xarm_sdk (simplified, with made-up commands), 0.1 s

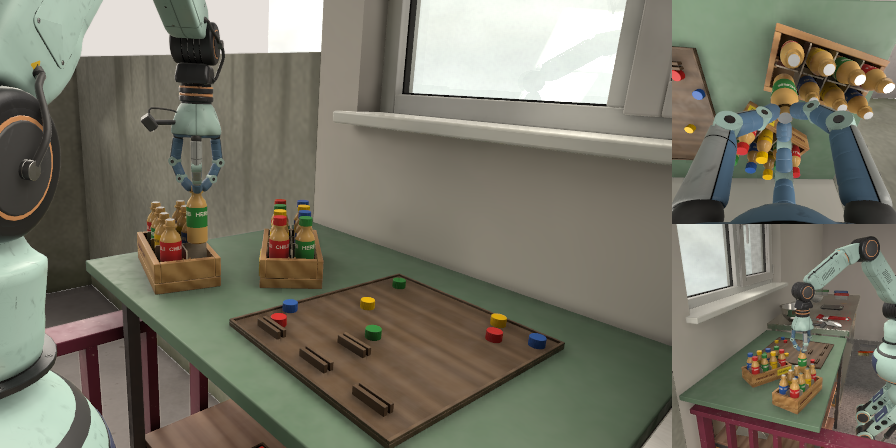R 403 346 196, 0 0 -100, 54 84 0, 12, tips 0 -13 146, 14 8 146, -11 6 146. Base. Camera -105 -475 382, 71 65 -26, 68 -73 6
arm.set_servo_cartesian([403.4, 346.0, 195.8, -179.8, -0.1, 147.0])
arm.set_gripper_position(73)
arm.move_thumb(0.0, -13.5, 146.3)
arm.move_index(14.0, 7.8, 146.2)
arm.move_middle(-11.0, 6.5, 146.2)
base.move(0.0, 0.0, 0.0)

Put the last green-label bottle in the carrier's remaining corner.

arm.set_servo_cartesian([403.3, 344.8, 194.5, -180.1, -0.2, 147.7])
arm.set_gripper_position(0)
arm.move_thumb(0.0, 0.9, 139.1)
arm.move_index(-4.0, -3.3, 135.2)
arm.move_middle(6.7, -3.0, 135.2)
base.move(0.1, 0.2, 0.0)
